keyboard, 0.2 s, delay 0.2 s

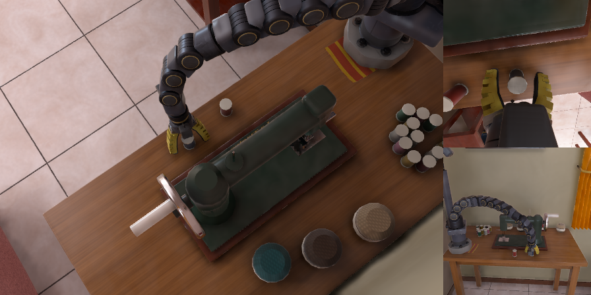R -111 931 321, 12 95 -29, -92 -1 -39, 57. Camera 941, -4 95 31, 100 4 0

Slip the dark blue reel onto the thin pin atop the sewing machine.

> x37
